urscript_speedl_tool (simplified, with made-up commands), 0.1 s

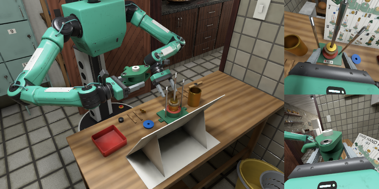R -40 445 719, 83 0 55, 55 1 -83, 76. L 128 634 885, 42 67 -62, -83 0 -55, 74. Base. Camera 768, -2 59 81, 100 3 0

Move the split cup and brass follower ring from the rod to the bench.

right: speedl(in_tool([0.000, 0.000, 0.000, 0.00, 0.00, 0.00]), a=5)
right: rq_move(116)
left: speedl(in_tool([0.004, -0.005, 0.102, 0.00, 0.00, 0.00]), a=5)
left: rq_move(82)
set_base([0.000, 0.000, 0.00])
